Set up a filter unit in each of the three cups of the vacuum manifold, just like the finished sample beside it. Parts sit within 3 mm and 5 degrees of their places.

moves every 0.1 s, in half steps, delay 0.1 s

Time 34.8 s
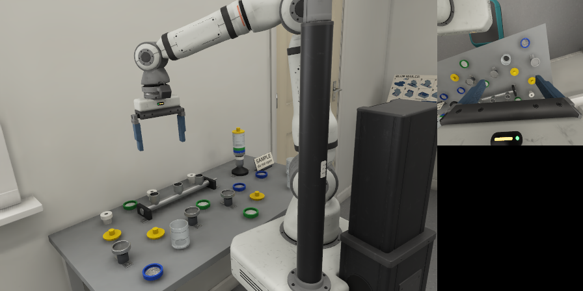C517 R456564457500600500414500449110e545485441

hold
B496500504
B486500515
B475499528
B472499537
B477501534
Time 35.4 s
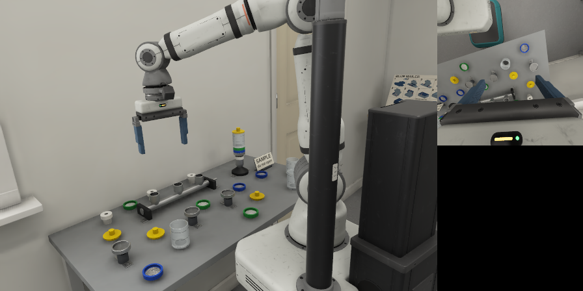C517 R460564446499600500416499445110e549485433

R497502502
hold
hold
hold
hold
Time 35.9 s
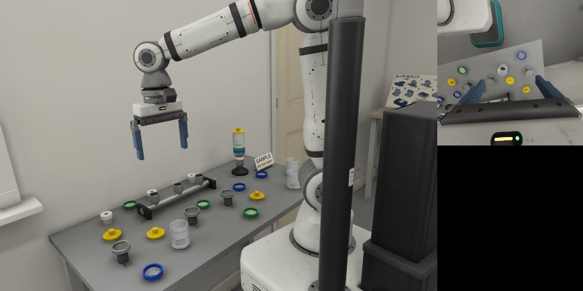C517 R460564440500600500418500442110e550485430

hold
hold
hold
hold
R491496508500500500493 B500500500
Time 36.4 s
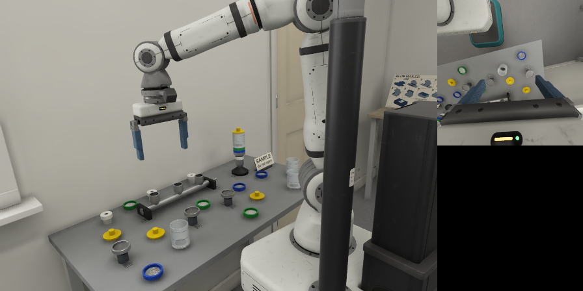C517 R460564440500600500418500442110e550485430

R479498519500498500486
R459516536
R445540550500496500482
R434558560500496500500
R431564562500496500493
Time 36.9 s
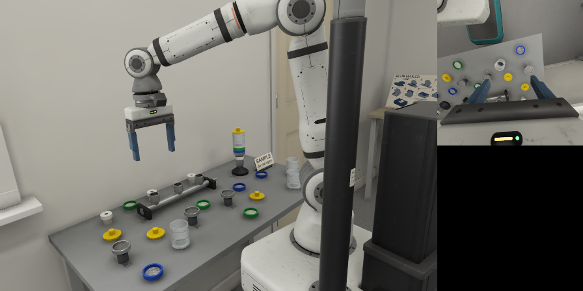C517 R449570450500600499420500440089e537487433

R431564562500496500500
R431566562501496502493
R430566563501496502500
R431566562501496502493
R431564562500496500500
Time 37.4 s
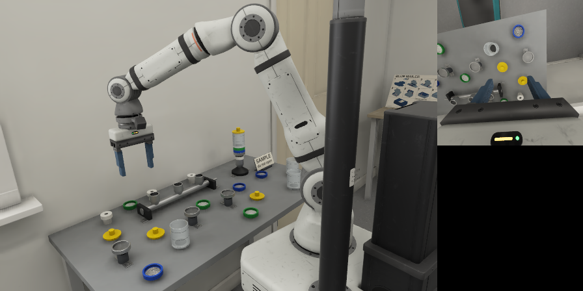C517 R433585464500600499422500438071e519493440

R431566562500494500494
R430564561501494502500
R430566561
R431564562501496502500
R431566562
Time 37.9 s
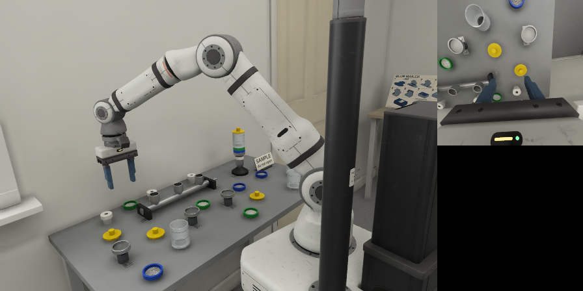C517 R414603481500600499424500434062e495511452

R430566563501496502500
R431566562501496502500
R430564561500496500500
R433564558500496500500
R445564548
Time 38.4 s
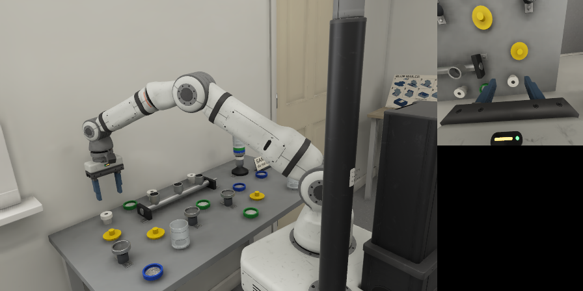C517 R396620497501600499427500432062e478535463

R461560535501498502500
R479548519
R491536508
R498522501
R499514498
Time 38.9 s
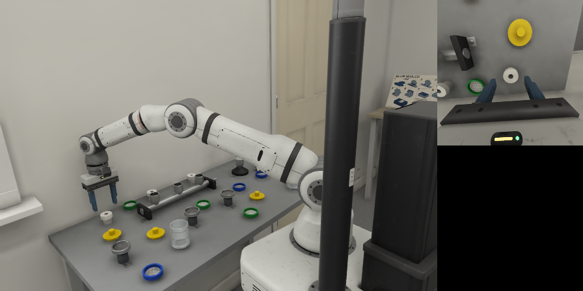C517 R391631502500600499427500431062e473548467

hold
hold
hold
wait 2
R500510500
R498524501500500500492
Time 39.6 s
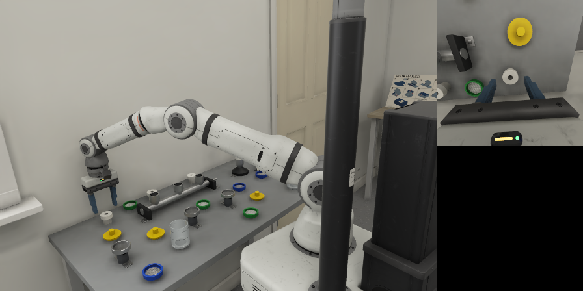C517 R390632502500600500427500431062e473548467

R498536501
R500536500
R502526499
R500514500
hold
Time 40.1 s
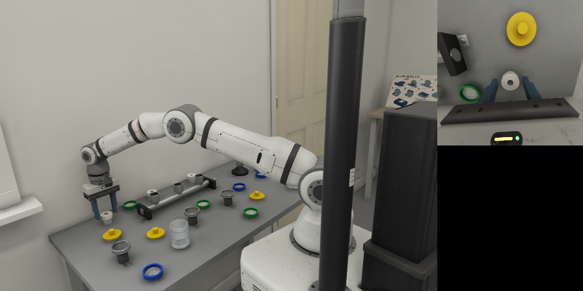C517 R390640502500600500427500431054e471552467

hold
hold
R502498499500500500460
R502500499500500500460
R500500500500500500460
hold
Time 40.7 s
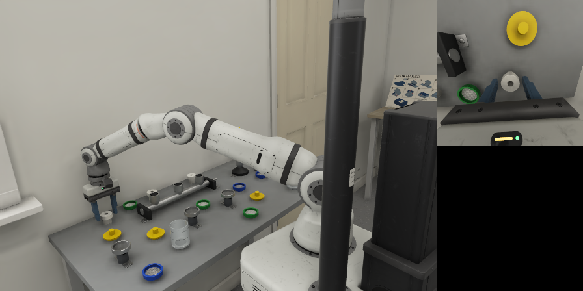C517 R390640502500600500427500431049e471552467

R500498500500500500460
R502500499500500500490
R500500500500500500490
R500500500500500500490
R500490500
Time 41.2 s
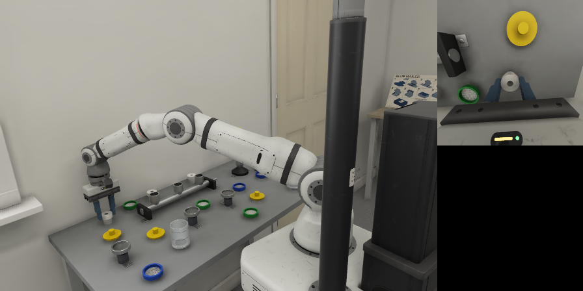C517 R390640502500600500427500431039e471553467

R503474501
R519454506
R542436515
R566430525
R582438531
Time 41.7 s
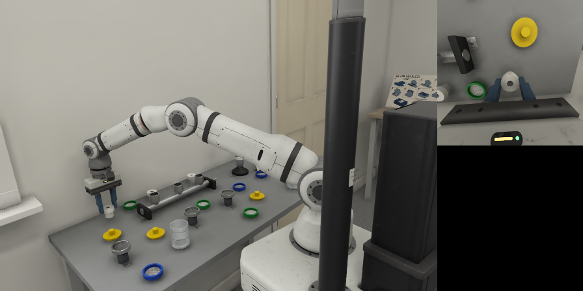C517 R396630504500600500427500431039e477540468

R590448535
R594452537
R595454536
R595456536
R585466531
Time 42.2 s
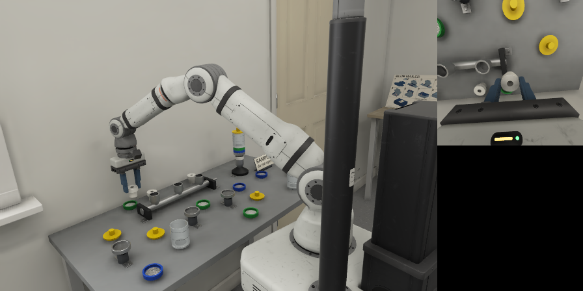C517 R419618513499600500427499431039e493520470

R567484527
R544506518
R520520508
R507524503
R499520498
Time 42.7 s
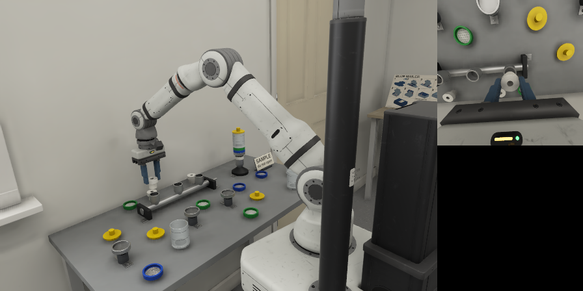C517 R431616518500600500427500431039e499516471

R500510500
R500504500
hold
hold
R500504500
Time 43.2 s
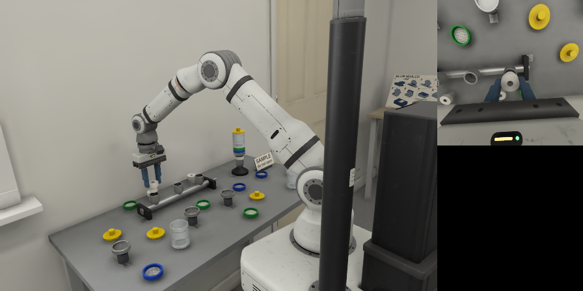C517 R431619518500600500427500431039e498517471

R500512500
R500516500
R500514500
R502514499
R502514499
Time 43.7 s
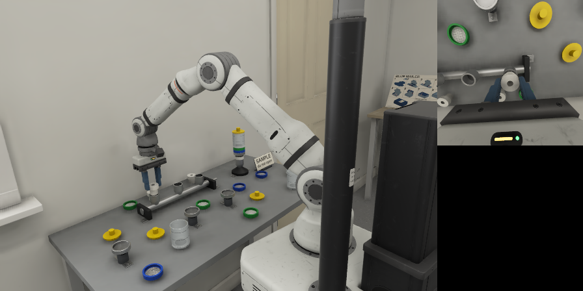C517 R431623518500600500427500431039e497518472

hold
hold
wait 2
R500500500
R500504500
R500512500
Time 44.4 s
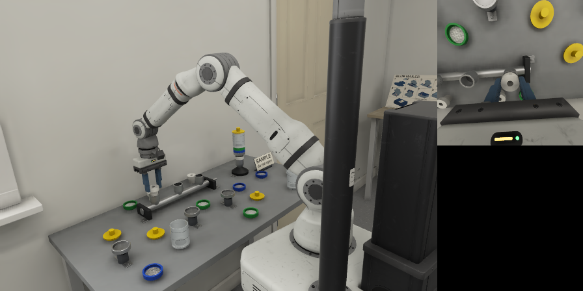C517 R431624518500600500427500431039e497518472

R500518500
R500518500
R500514500
R500508500
R500504500500500500512
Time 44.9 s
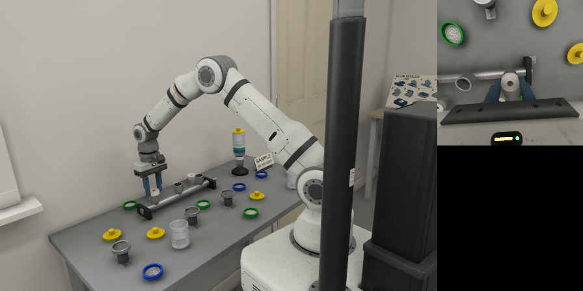C517 R431628518500600500427500431039e496520473

hold
hold
hold
hold
hold
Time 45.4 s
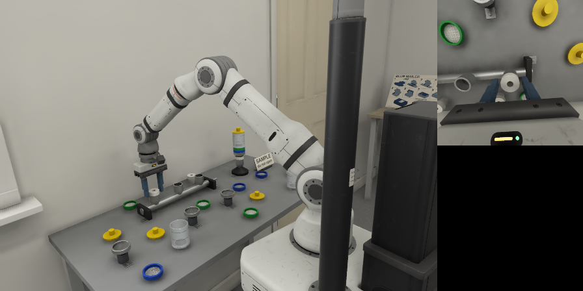C517 R431628518500600500427500431051e496520473

R501490497500500500504
R502472499
R497460509500500500505
R488462532
R479482561
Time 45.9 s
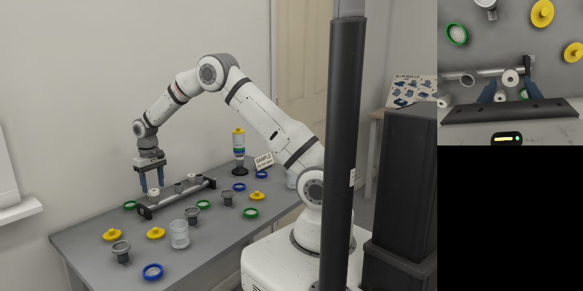C517 R430622520500600500427500431060e497519473

R471502588
R471522598
R472534590
R480538562501500502503
R490536531
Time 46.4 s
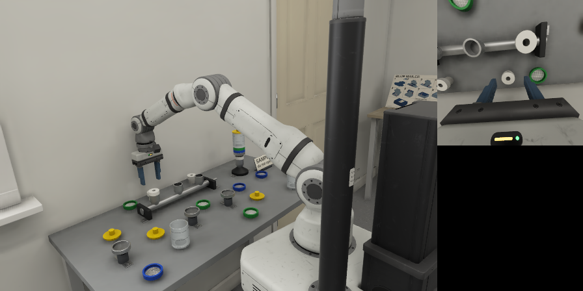C517 R423627541500600499428500431060e491537486

R497530509
R500522500
R500512500
hold
hold
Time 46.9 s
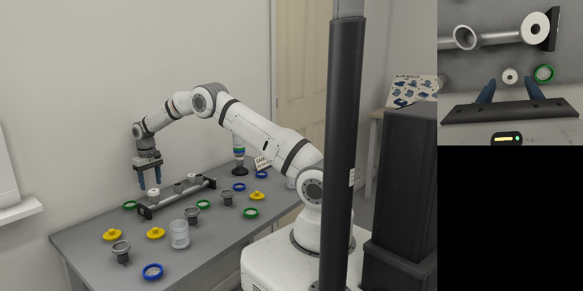C517 R423632542500600500428500431063e490540487

hold
R498512501
R498526501500500500492
R498540501
R500540500
R500530500
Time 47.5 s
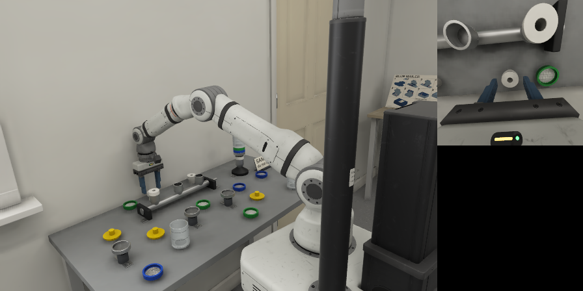C517 R423639543500600500427500431055e488543488

R500514500
hold
R502500499
R502500499500500500460
R500500500500500500460
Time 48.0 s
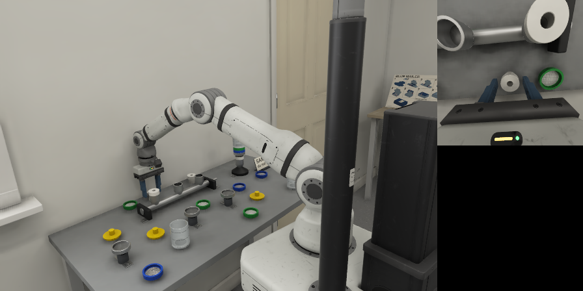C517 R423640542500600500427500431055e488544488

R500500500500500500460
R500500500500500500460
R500500500500500500460
R500498500500500500490
R502490499500500500490
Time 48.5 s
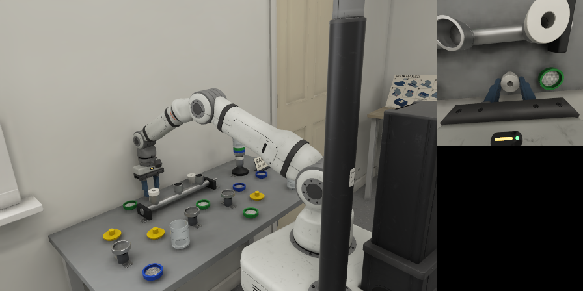C517 R423641543500600500427500431039e488544488

R502472499500500500490
R508448497
R521422495
R540410492
R564414487
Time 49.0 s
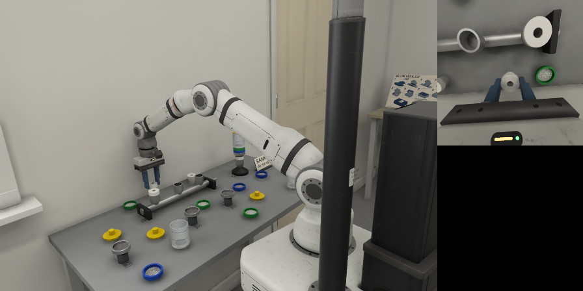C517 R425629542500600500427500431039e491538487

R582430482
R593444480
R588464480
R574484483
R551506489
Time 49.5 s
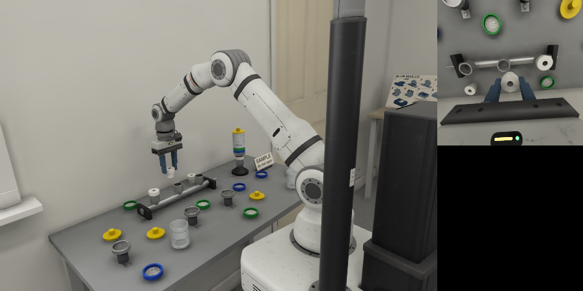C517 R446615537499600500427499431039e505517480

R524520496
R507524500
R500520500
R500510500
hold
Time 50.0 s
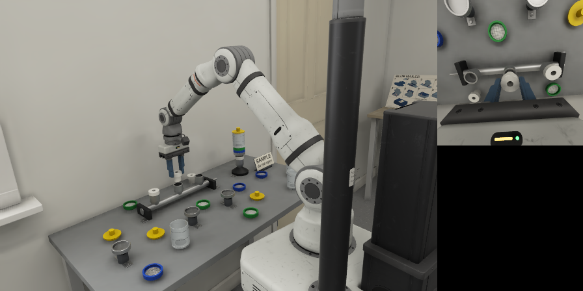C517 R451619537500600500427500431039e508515480

hold
hold
R500508500
R500516500
R500520500
R500516500
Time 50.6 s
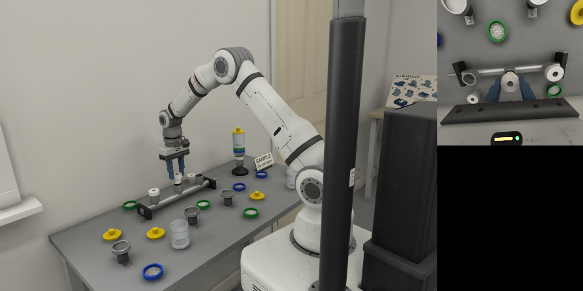C517 R451621537500600500427500431039e508515480

R502514499
R500512500
R500508500
hold
hold
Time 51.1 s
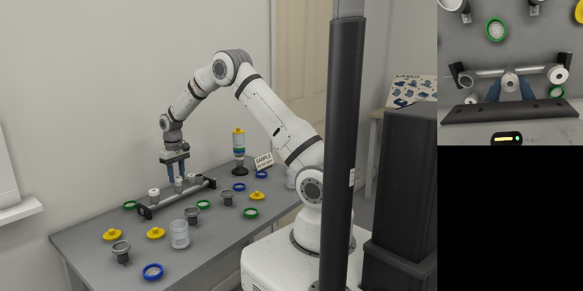C517 R451625537500600500427500431039e507517481

hold
R500508500
R500516500
R502520499
R502516499
R500510500
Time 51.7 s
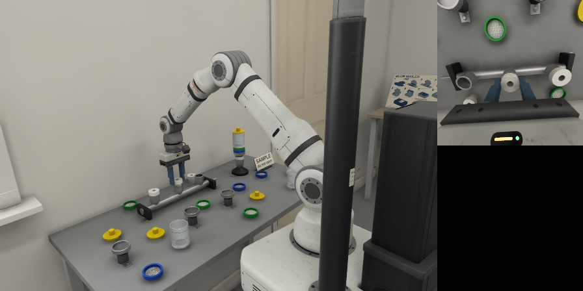C517 R451627537500600500427500431039e506518482

R500506500500500500511
R500504500
hold
hold
R500496500500500500504
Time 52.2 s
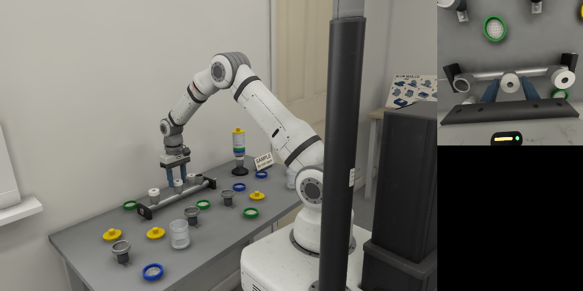C517 R451629537500600500427500431050e505519483

R500482500
R499466503500500500503
R504458517
R510462539500500500503
R516474572
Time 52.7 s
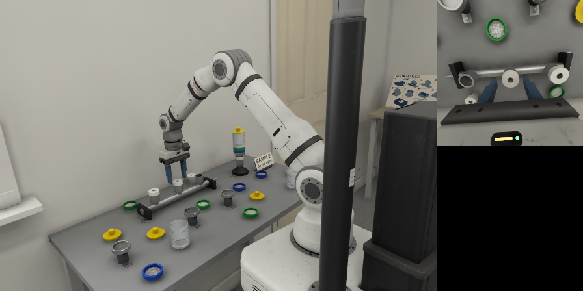C517 R451623539500600500427500431060e508517483

R520488593
R525500607
R525504609
R525508609
R523516603502500499503
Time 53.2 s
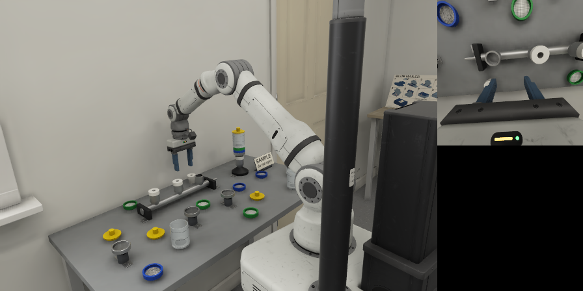C517 R456620561500600499428499431060e509526494

R519532584
R513544557
R506544530
R502534511
R500522500
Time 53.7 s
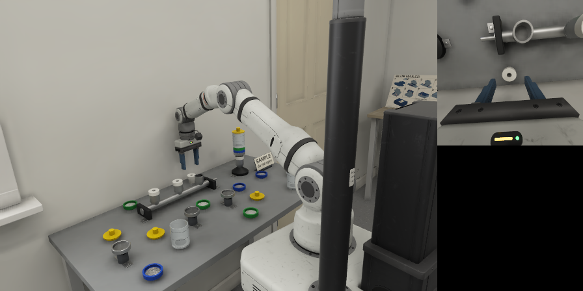C517 R460628579500600499428500431063e509542505

R501512497
R499506498
hold
R500500500
hold
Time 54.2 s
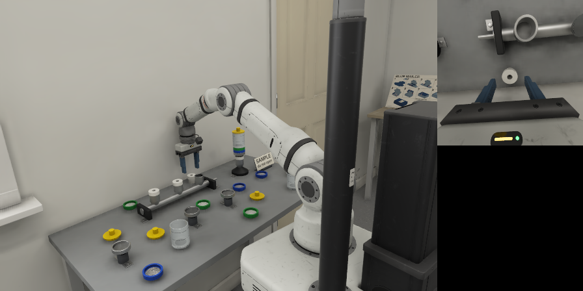C517 R460632579500600500428500431063e508544506

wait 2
R500512500
R500526500500500500491
R501538502
R500540500
R500528500
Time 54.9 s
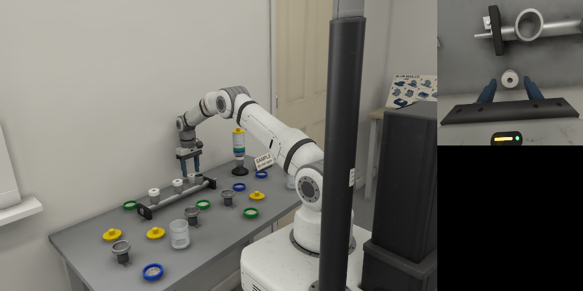C517 R460638580500600500428500431054e508547507

R500516500
R500504500
hold
hold
R500498500500500500460
R500500500500500500460
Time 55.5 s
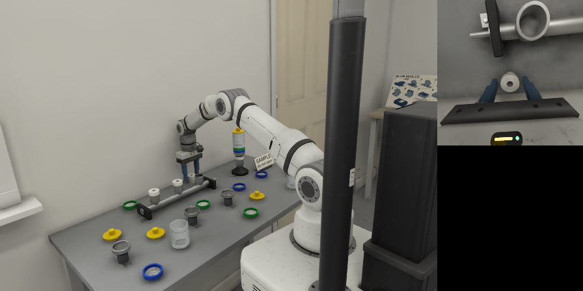C517 R460640580500600500428500431054e507548507

R502500499500500500460
R502500499500500500460
R500498500500500500490
R500498500500500500490
R500496500500500500490
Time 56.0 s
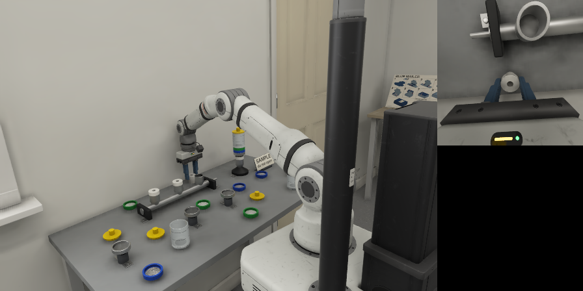C517 R460641580500600500428500431039e507548507

R502482499
R502462496
R507434483
R513414466
R522408448
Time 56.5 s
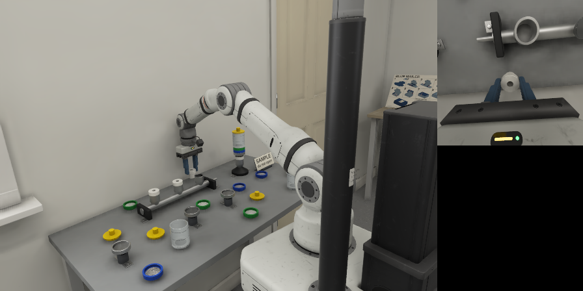C517 R461629576500600500428500431039e510538504

R528416435
R533430424
R534444423
R531474435
R521504454
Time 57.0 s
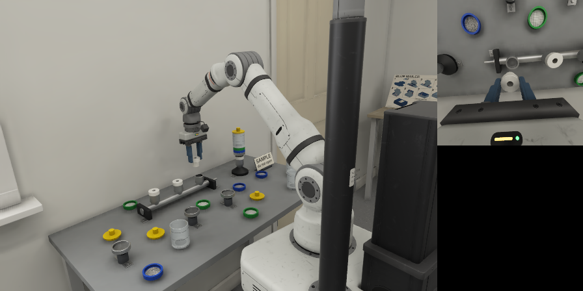C517 R469613559500600501427500431039e517516489

R510524476
R503528491
R502524499
R500516500
hold
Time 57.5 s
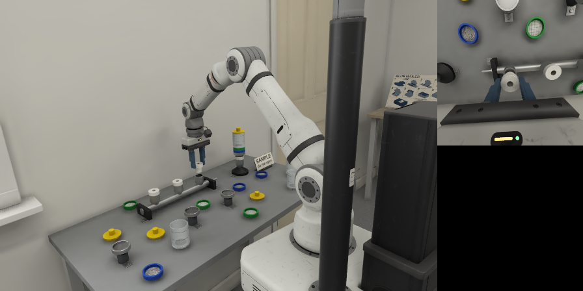C517 R471619556500600500427500431039e517516489

R500502500
R500500500
hold
hold
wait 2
R500506500
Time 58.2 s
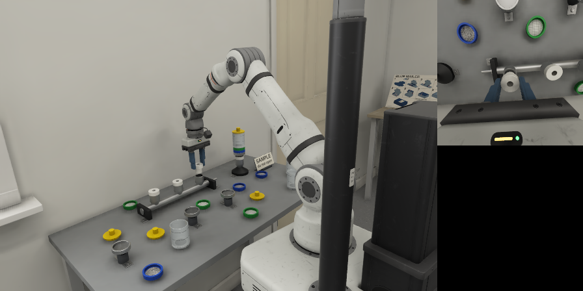C517 R471619556500600500427500431039e517516489

R500512500
R500516500
R501514502
R500514500
R500514500
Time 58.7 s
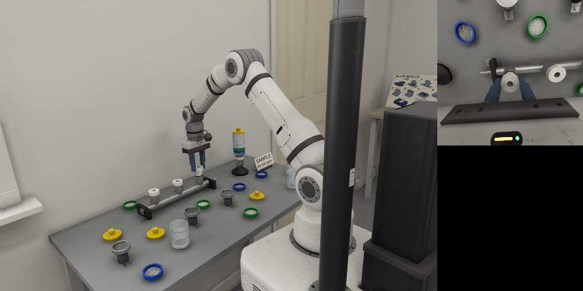C517 R471623556500600500427500431039e516518490

hold
R502504499
hold
hold
R500498500
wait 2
R500498500
